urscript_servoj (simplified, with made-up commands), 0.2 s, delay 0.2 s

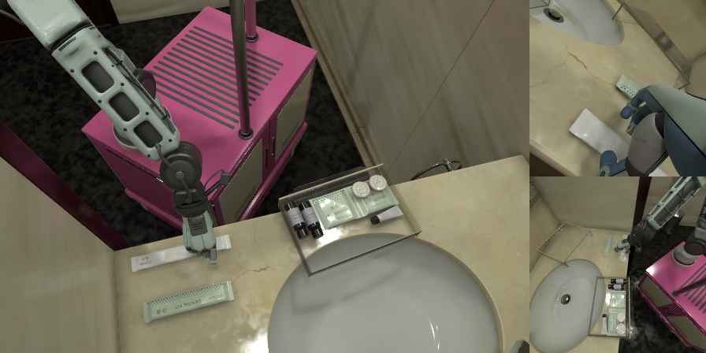R joints -14 15 57 127 -76 25 87, 517 402 17, 1 1 -100, 71 71 1, 30, tips 13 10 91, 13 68 92, 5 37 62, -9 33 56, -18 33 50. Camera 677 634 817, -41 -24 -88, -51 86 0
servoj([-0.2364, 0.2582, 0.9882, 2.2235, -1.3265, 0.4390, 1.5130])
rq_move(162)
set_thumb([0.013, 0.010, 0.091])
set_index([0.013, 0.068, 0.092])
set_middle([0.005, 0.037, 0.062])
set_ring([-0.009, 0.033, 0.056])
set_little([-0.018, 0.033, 0.050])

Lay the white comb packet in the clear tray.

servoj([-0.2919, 0.3089, 0.9379, 2.2390, -1.4408, 0.4509, 1.6234])
rq_move(161)
set_thumb([0.012, 0.010, 0.091])
